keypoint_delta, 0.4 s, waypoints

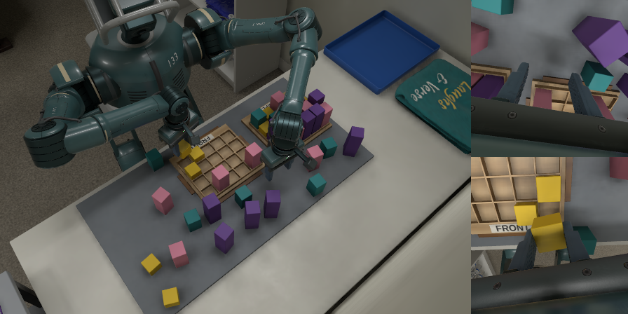R -150 953 629, -1 100 -1, -65 -1 -76, 37. L 127 952 550, -1 100 0, -82 0 -57, 57. Base. Camera 1075, 1 85 53, 100 -1 0

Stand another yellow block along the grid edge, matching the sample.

R588524566500500488503501513 L600521499500501500503500496 B500500500
